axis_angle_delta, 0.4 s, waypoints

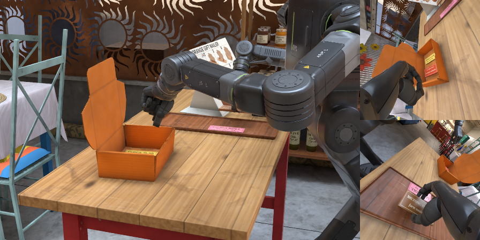R 136 -436 77, 1 1 -100, 46 89 2, 50, tips 15 11 124, 24 75 125, 6 75 125, -10 42 56, -22 41 51. L 485 75 174, 35 -7 -94, -5 99 -9, 0, tips 16 -41 106, 20 -50 107, 6 -45 63, -10 -43 56, -22 -42 51. Base. Camera 550 1334 574, -10 -95 -29, -99 11 0

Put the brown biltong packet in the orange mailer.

right position: 0.6 0.5 1.0; rotation: 0.39 0.25 0.88 0.6; gripper: 3.5; thumb: 0.1 2.2 -0.3; index: -0.1 -1.1 -0.2; middle: 0.0 -1.2 -0.3; ring: 0.0 0.0 0.0; little: 0.1 0.0 0.0
left position: 0.0 0.0 0.0; rotation: -0.39 -0.92 0.09 0.4; thumb: 0.4 -1.7 -1.1; index: 0.3 1.5 -1.2; middle: 0.0 0.1 0.1; ring: 0.0 0.0 0.0; little: 0.1 0.1 0.1
base: 0.0 0.0 0.0
